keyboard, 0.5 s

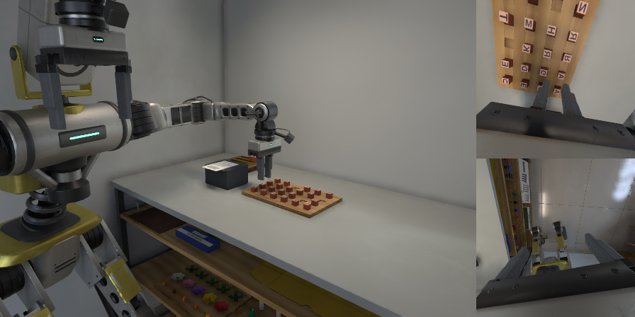R -215 60 490, 0 100 0, -45 0 -89, 110. L 86 321 1024, 0 100 1, -71 1 -71, 25. Base. Camera 396, 0 25 97, 100 0 0

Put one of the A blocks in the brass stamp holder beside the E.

L> d1 f17 s13
